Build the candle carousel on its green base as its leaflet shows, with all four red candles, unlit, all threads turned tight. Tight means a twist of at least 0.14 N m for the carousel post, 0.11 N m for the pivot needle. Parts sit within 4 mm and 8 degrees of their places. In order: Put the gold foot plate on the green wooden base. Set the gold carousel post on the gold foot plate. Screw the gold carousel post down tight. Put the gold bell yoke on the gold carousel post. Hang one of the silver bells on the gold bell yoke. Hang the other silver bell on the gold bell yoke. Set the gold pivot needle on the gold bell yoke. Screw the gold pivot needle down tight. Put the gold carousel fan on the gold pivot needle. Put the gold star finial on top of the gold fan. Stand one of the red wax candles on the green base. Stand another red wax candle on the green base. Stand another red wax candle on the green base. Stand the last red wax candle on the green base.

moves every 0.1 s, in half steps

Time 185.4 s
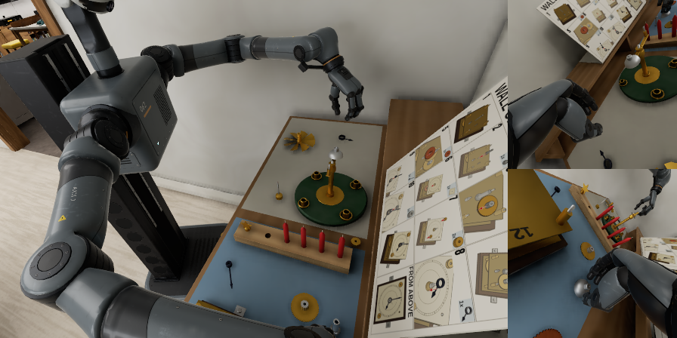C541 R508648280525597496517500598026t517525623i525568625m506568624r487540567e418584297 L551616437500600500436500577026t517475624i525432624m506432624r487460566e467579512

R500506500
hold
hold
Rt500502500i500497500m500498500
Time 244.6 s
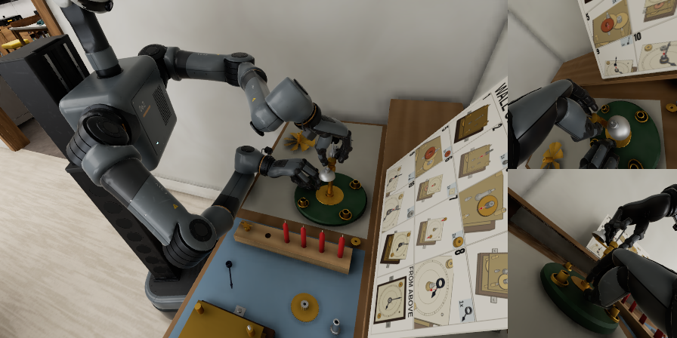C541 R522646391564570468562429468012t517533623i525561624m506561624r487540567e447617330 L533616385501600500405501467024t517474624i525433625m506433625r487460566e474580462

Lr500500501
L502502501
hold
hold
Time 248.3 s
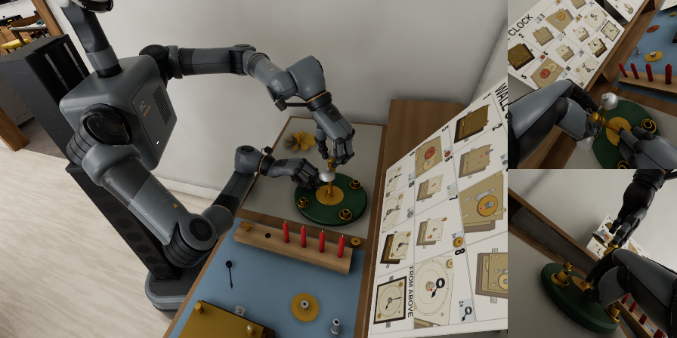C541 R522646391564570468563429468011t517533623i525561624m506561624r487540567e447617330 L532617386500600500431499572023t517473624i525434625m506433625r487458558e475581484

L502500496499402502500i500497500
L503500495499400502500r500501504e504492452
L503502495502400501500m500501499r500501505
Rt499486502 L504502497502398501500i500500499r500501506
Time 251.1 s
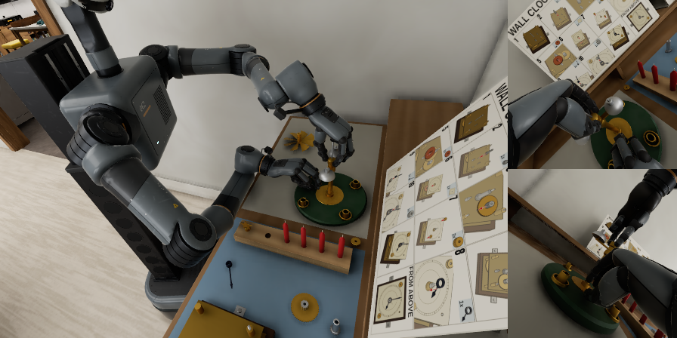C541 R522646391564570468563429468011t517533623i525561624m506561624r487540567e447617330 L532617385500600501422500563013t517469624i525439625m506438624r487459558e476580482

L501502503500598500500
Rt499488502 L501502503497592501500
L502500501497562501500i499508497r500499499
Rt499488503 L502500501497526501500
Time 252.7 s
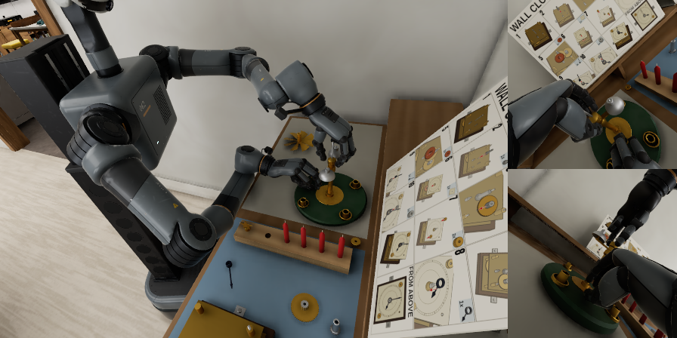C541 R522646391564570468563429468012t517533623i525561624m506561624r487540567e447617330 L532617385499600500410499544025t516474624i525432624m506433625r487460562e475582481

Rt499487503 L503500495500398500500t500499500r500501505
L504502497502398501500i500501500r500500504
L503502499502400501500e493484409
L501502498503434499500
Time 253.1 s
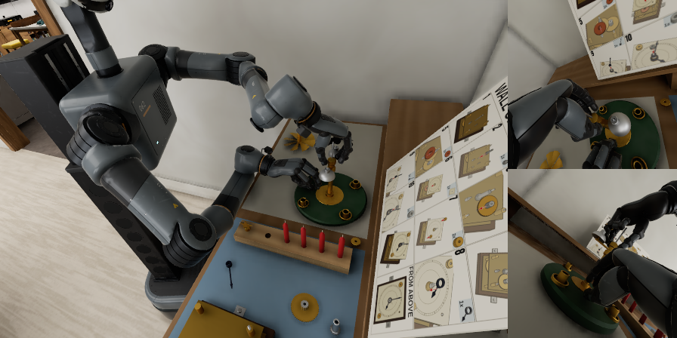C541 R522646391564570468563429468012t517533624i525561624m506561624r487540567e447617330 L532617385500600499404500473024t516473624i525433624m506433625r487460566e475581465

L501500498503474499500
hold
Rt498487502
Lt500498500i500501500m500502500
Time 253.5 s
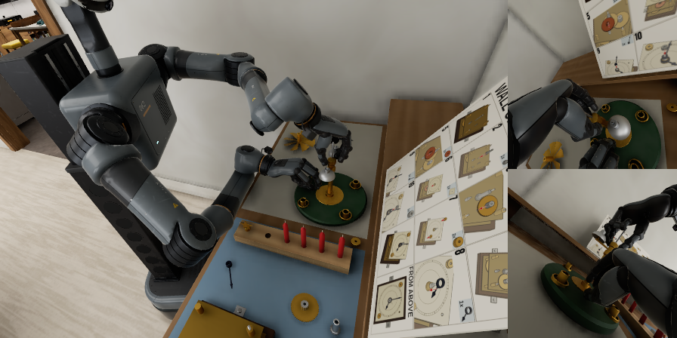C541 R522646391564570468563429468011t517533624i525561624m506561624r487540567e447617330 L532617385500600500405500468024t516473624i525433624m506433625r487460566e474580461

L501502498502502501500t500494500i500504500m500505500
L503502499500504500500m500505500
L502502501500506500500t500495500i500504500m500505500
L502502501500508500500t501500499i500504500m500500499
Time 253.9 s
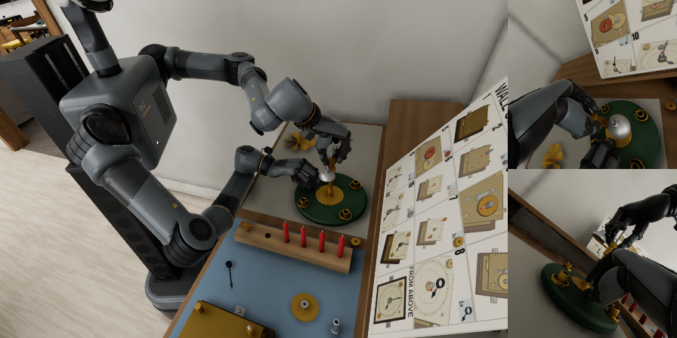C541 R522646391564570468563429468011t517533624i525561624m506561624r487540567e447617330 L532617385500600500404500471016t516470624i525437625m506437625r487460566e474580462

L502502501500508500500i500504500
L502502501500506500500t500494499i500501500m500503499
Lt500489498i500502499m500506499r500500498
Lt500490498m500505499r500500497
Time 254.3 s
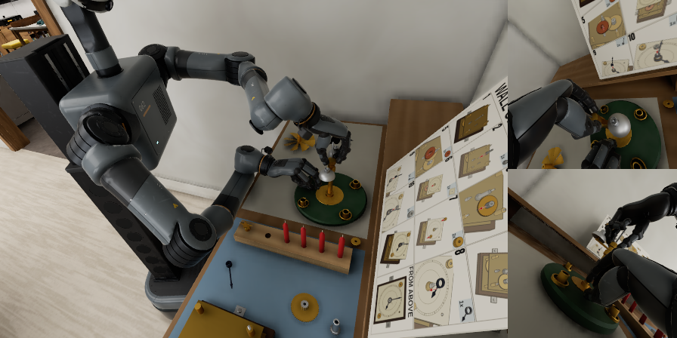C541 R522646391564570468563429468011t517533624i525561624m506561624r487540567e447617330 L532617385501600500403501475014t517469624i525438625m506438625r487460565e475580464

Rt499487501 Lt500490497i500503498
Lm500505498r500500497
L503502499500504500500r500500497
Rt498487502 L503500499500534500500r500500497
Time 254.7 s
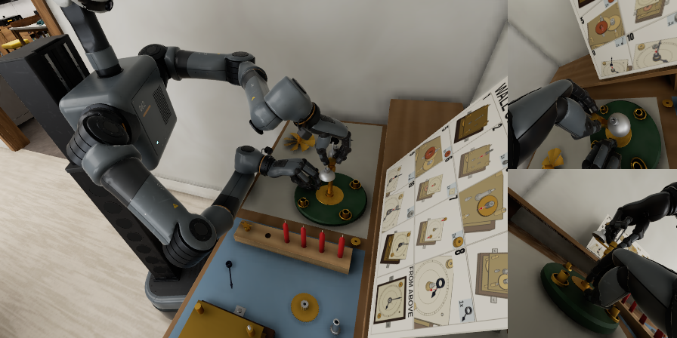C541 R522646391564570468563429468012t517533623i525561624m506561624r487540567e447617330 L532617385501600500402501479014t516468624i525438624m506438625r487460562e475580464

L500500500500572500500e508500568
L499500502500594500500t501489497i500503500r500500497
L501500503498600499500t501488497i500504500m500506498
L501502503498600499500i500505499m500507497r500499498
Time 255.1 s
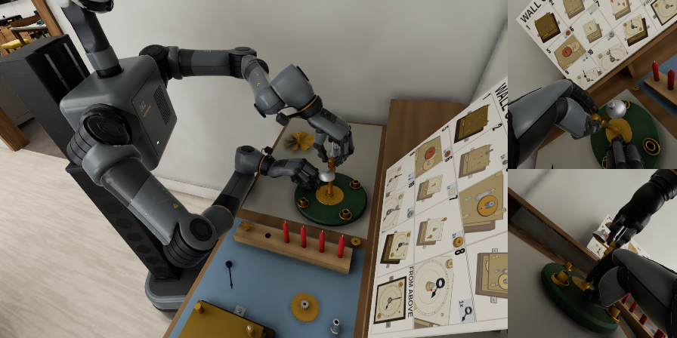C541 R522646391564570468563429468012t517533623i525561624m506561624r487540567e447617330 L532617385500600500411500546014t517468624i525438624m506438625r487460558e476581479

L501502503498598499500t501487497
L501502503500598500500r500499499
Rt499488503 L503502504500596500500
L502500501497566501500
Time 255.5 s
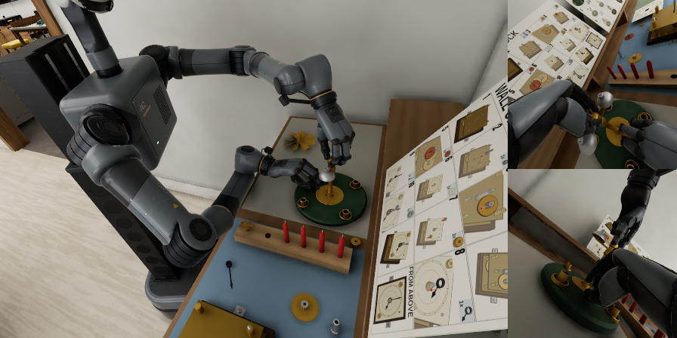C541 R522646391564570468562429468011t517533623i525561624m506561624r487540567e447617330 L532617386500600500462500593013t517467624i525438624m506438625r487459557e475581483

L503500499497526501500t500489496r500499499
Lt499490497i500504499
Lt499492498i500503499m500505498r500499499
Lt499493498
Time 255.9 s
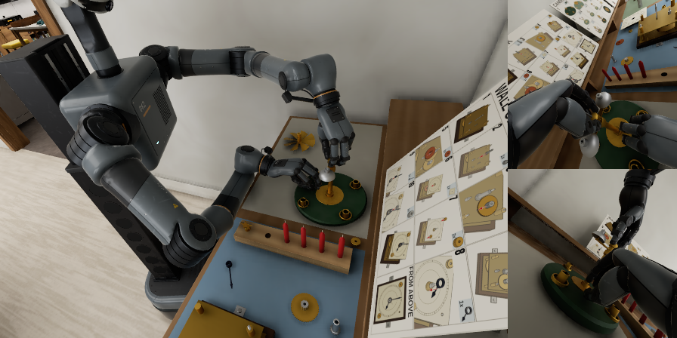C541 R522646391564570468563429468011t517533624i525561624m506561624r487540567e447617330 L532617386500600500467500595014t517468624i525438624m506438625r486457556e475581482

L503502499500496500500t500497499i500501499m500502499
L503502499500494500500t501500500i500499500m500499500
Rt498487502 L503502499500494500500t501500500
L503502499500494500500t500501500i500498501m500498500
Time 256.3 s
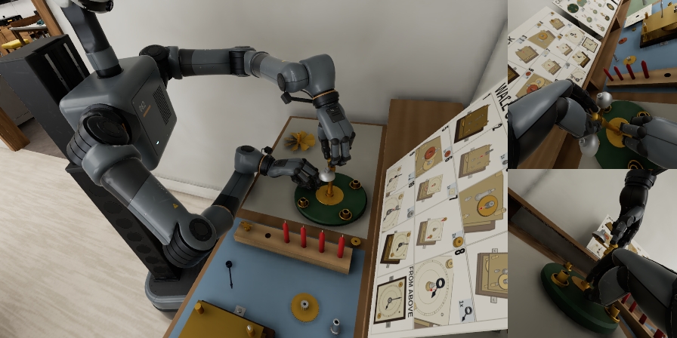C541 R522646391564570468563429468011t517533624i525561624m506561624r487540567e447617330 L532617386500600500464500593017t517470624i525437624m506436625r486457556e475581482

L501502498501468503500t500502500i500497500m500498500
L501502498501430503500t500503500i500496500m500496500
Rt499486502 L502500496500408500500i500498500m500498500e501488503
L502500496500402500500t500502500r500502504
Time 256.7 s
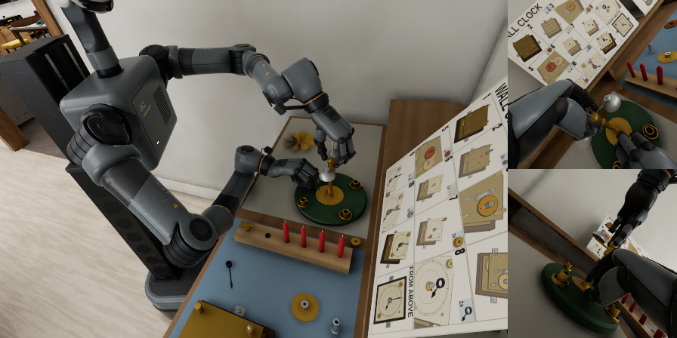C541 R522646392564570468563429468011t517533624i525561624m506561624r487540567e447617330 L532617386500600500421500561023t517473624i525433625m506433625r486457556e475580484

L502500496500400500500r500503506
L503502495502398501500r500502507
L504502497502400501500r500500506
L504502497502400501500
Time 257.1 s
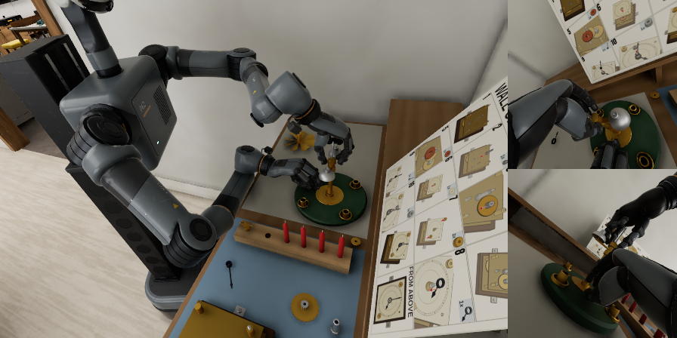C541 R522646391564570468563429468011t517533624i525561624m506561624r487540567e447617330 L533617385500600499401500490023t517473624i525433625m506433625r487460565e476580471

L503502499502430501500r500500503
L500502500503470499500
hold
hold
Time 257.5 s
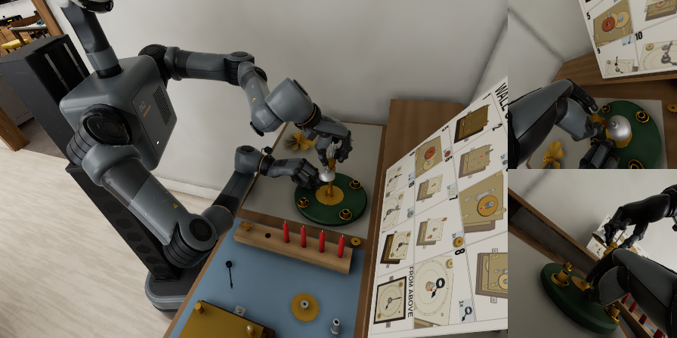C541 R522646391564570468563429468011t517533624i525561624m506561624r487540567e447617330 L533617385501600500406501467023t517473624i525433625m506433625r487460567e474580462

L501502498501504503500t500497500i500501500m500501500
L501502498499506502500t500494500i500505500m500505500e503492506
L503500499500506500500t500494500m500505500
Rt498486501 L502500501500506500500t500494500i500505500m500505500
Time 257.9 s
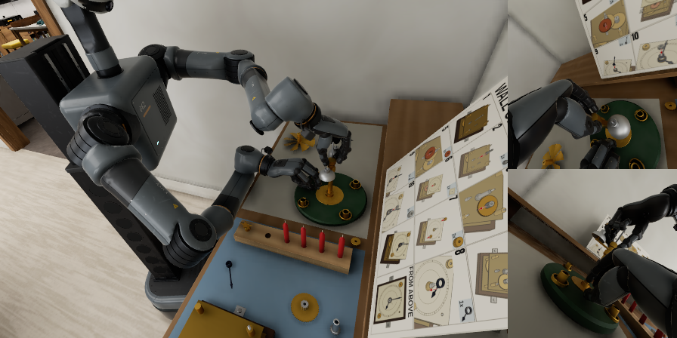C541 R522646391564570468563429468011t517533624i525561624m506561624r487540567e447617330 L533617385500600500404500471016t517470624i525438625m506437625r487460567e475579462

L502502501500508500500t500499499i500505500m500501500
L502502501500508500500t500496499i500501500m500502499
Rt498486502 Lt500491497i500502499m500504498r500500499
Lt500486496i500504498m500505498r500500497
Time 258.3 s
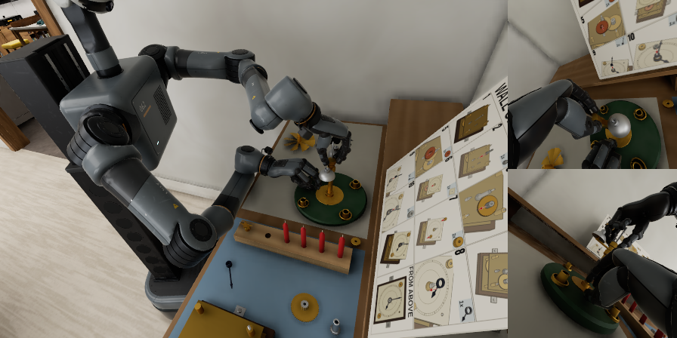C541 R522646391564570468563429468012t517533623i525561624m506561624r487540567e447617330 L532617385500600500403500475015t517469624i525439625m506438625r487460566e475579464

Lt500488497
Lr500500497
Rt498487503 L502500501500506500500t500490497r500500497
L502500501500542500500r500500497
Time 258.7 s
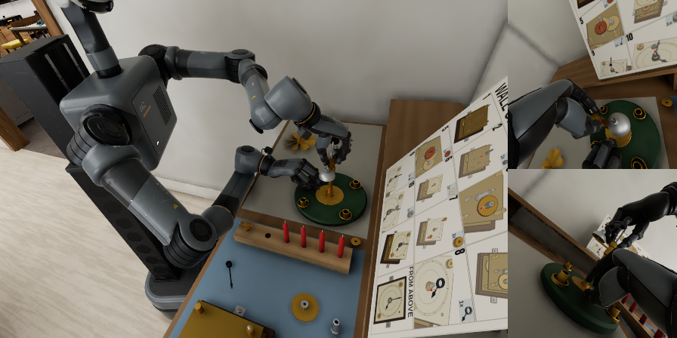C541 R522646391564570468562429468012t517533623i525561624m506561624r487540567e447617330 L532617385500600500402500481014t517468624i525439624m506437625r487460562e475579465

L500500500500578500500
L499500502498596499500t500489497r500500497
Rt498487502 L501500503498600499500t500488497m500506498e500504571
L501500503498598499500t501487497i500505499r500499497
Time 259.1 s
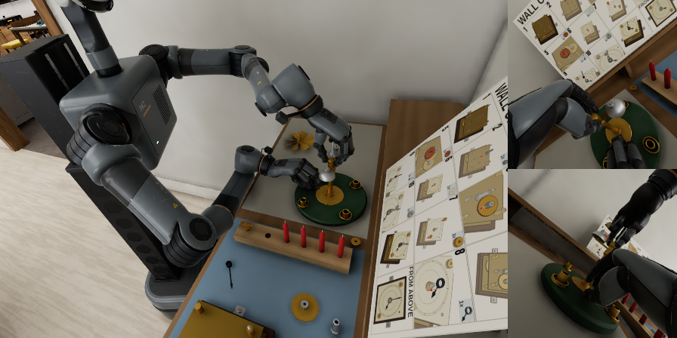C541 R522646391564570468563429468012t517533623i525561624m506561624r487540567e447617330 L532617385500600500413500549014t517468624i525439624m506437625r487460559e476580479

L501500503498598499500t501487496m500507497
L503500504498598499500r500499499
L504502502498590499500r500499499
L502500501498558499500t500488497i500506498r500499499
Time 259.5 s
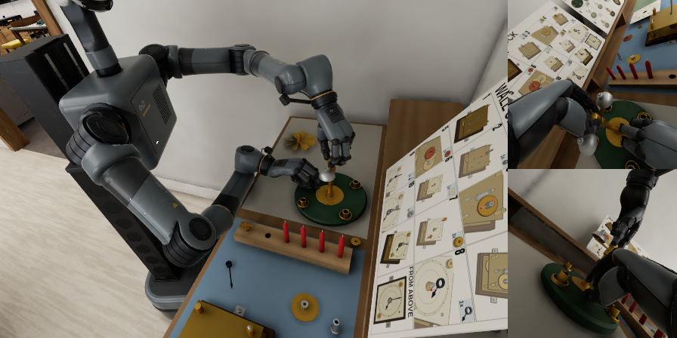C541 R522646391564570468562429468011t517533623i525561624m506561624r487540567e447617330 L532617386500600500463500593013t518468624i525439625m506437625r487458557e475580483

L503500499
L503500499499504502500
Lt499489497i500504499m500506498r500499500
Lt499491497m500505498
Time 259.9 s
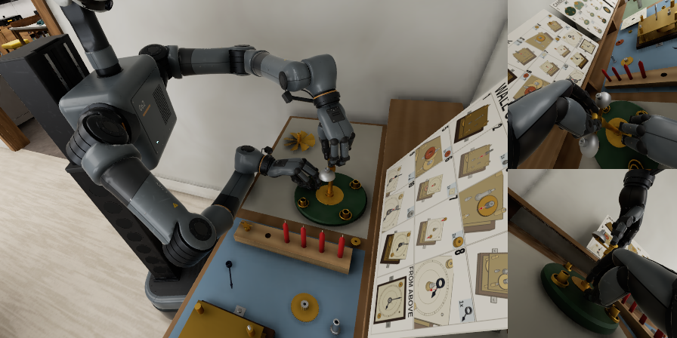C541 R522646391564570468562429468011t517533623i525561624m506561624r487540567e447617330 L531617386500600499468500595013t518468624i525439625m506437625r486457556e475580482

Lt499493498i500503499m500504498
L503500499500496500500t500497499i500501499m500502499
L503500499500492500500t501500500i500499500m500500499r500501500
Lt501501500m500499500
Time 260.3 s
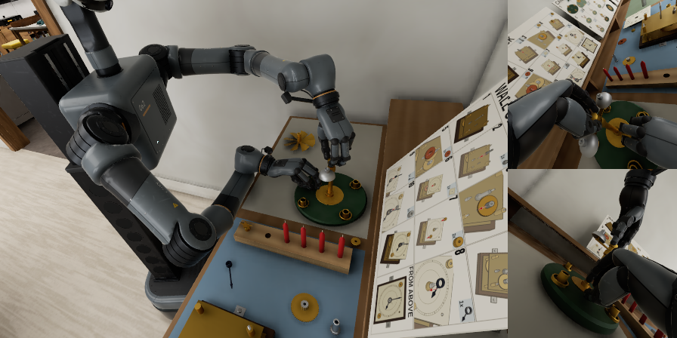C541 R522646391564570468562429468011t517533623i525561624m506561624r487540567e447617330 L532617386500600499464501593016t518469624i525438625m506436625r486458557e475580483

L502502501500494500500t500501500i500498500m500498500
L503502499502462501500t500502500i500498500m500498500e497516505
L503502499502422501500t500505500i500495500m500496500r500500501
Rt499487502 L502502496500404500500t499504500m500498500r500501505
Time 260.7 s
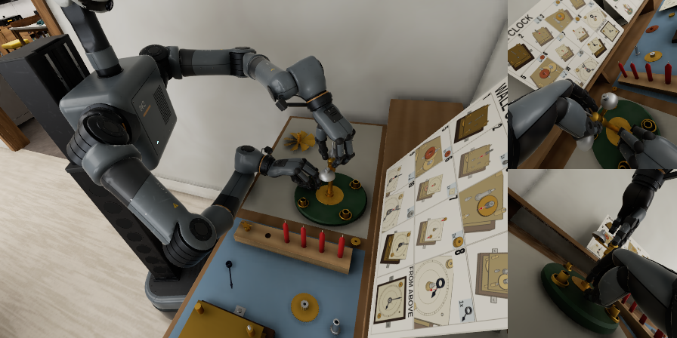C541 R522646391564570468563429468011t517533623i525561624m506561624r487540567e447617330 L532617386500600500431500572023t518473624i525434625m506433625r487458557e475582484

L502500496500400500500i500498500r500502506
L500502496501400503500r500502506
L503502495501398503500t499500500r500500505
L504502497502398501500r500500504e498488417
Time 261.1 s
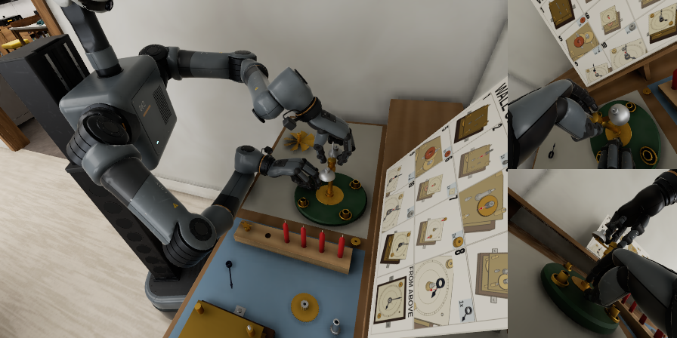C541 R522646391564570468562429468011t517533623i525561624m506561624r487540567e447617330 L532617385499600499400499505025t517474624i525433625m506433625r487460565e475583474

L503502499503402499500e493478412
L501500498503436499500t500499499
L501502498503478499500
L502502501
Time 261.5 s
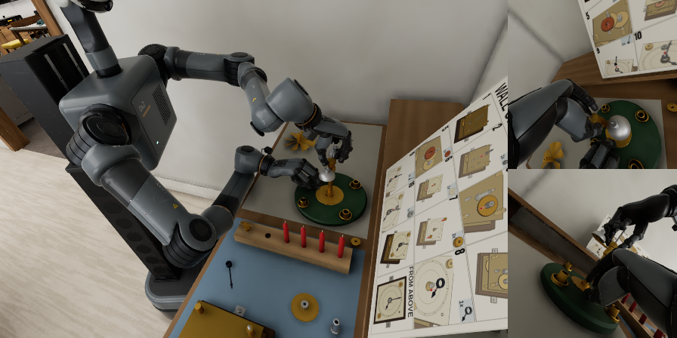C541 R522646391564570468562429468011t517533623i525561624m506561624r487540567e447617330 L533617385500600500405500468024t517473623i525433625m506433625r487460566e474580462

L502502501500500500500
Lt500499500i500503500m500503500
L501502498500502500500t500496500i500505500m500505500
L501500498500506500500i499505500m500505500
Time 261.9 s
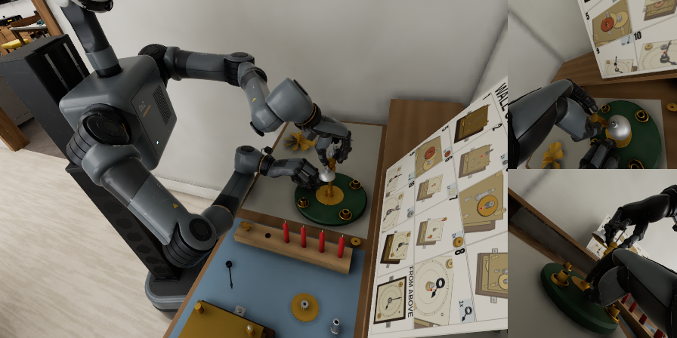C541 R522646391564570468563429468011t517533623i525561624m506561624r487540567e447617330 L533617385501600500405501469019t517471623i525436625m506436625r487460566e474580462

L502500501500506500500t500496500i499506500m500505500
L502502501500506500500t500502500i499506500m500501500
L502502501500508500500t500499500i500501500m500501500
L500502500500508500500t500494499i500502499m500503499
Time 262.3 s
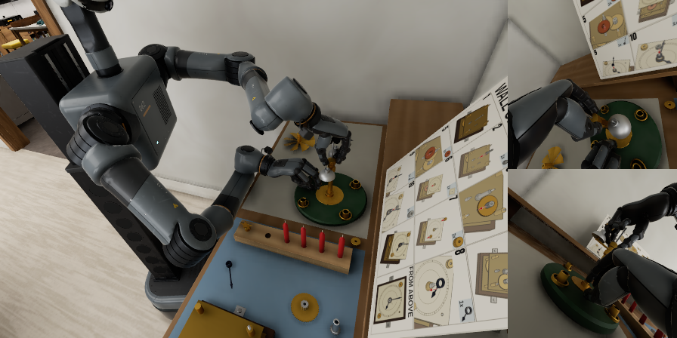C541 R522646391564570468563429468011t517533623i525561624m506561624r487540567e447617330 L533617385501600500403501474017t517472624i525439625m506438625r487460566e474580463

Lt501489498i500504498m500505498r500500497
Lt500491498
Rt498487501 Lt500491498i500506499m500506498r500500497
Lr500500497
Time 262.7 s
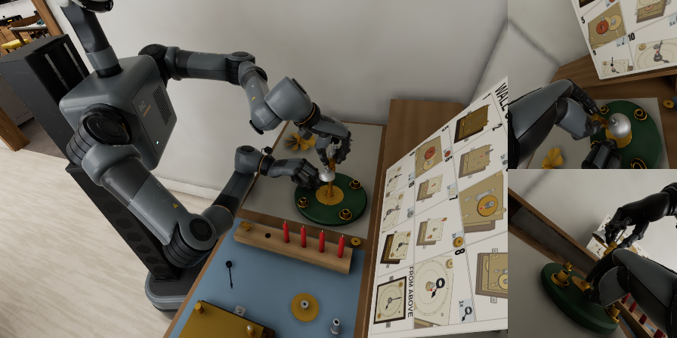C541 R522646391564570468563429468012t517533623i525561624m506561624r487540567e447617330 L533617385501600500403501475014t517470624i525440625m506439625r487460563e475580464

L502500501501504503500r500500497
Rt498487502 L500502500500538500500t500490497i500505498r500500497
L500502500500576500500r500500497
L499500502500594500500t501489497e505502578
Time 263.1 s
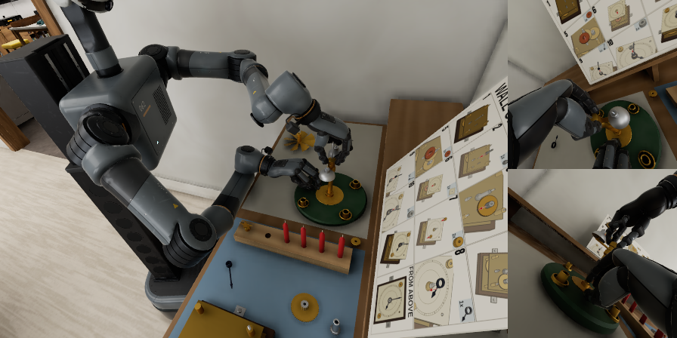C541 R522646391564570468563429468012t517533622i525561624m506561624r487540567e447617330 L532617385500600500401500513014t517470623i525440625m506439625r487460559e475581471

L499500502498598499500t501488497i500506498m500507497r500499498
Rt499487503 L499500502498598499500
L501502503498598499500r500499499
Rt499488503 L501502503500598500500r500499499
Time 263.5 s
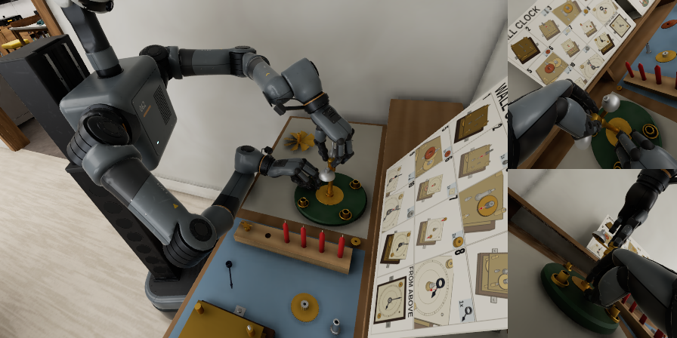C541 R522646391564570468563429468012t517533623i525561624m506561624r487540567e447617330 L532617385500600501436500577013t517469623i525440625m506438625r487459558e475582483

L503500504500594500500
L504500502497560501500
L502500501497522501500
hold
